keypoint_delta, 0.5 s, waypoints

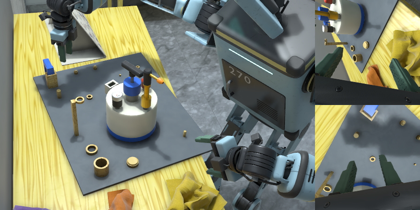R -283 893 1251, 0 100 -1, 26 1 97, 44. L 188 876 774, -48 62 62, 39 79 -48, 90. Base. Camera 1911, 4 67 74, 100 -6 0

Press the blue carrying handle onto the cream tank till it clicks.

R429558546461501529538500472 L500500500 B500500500
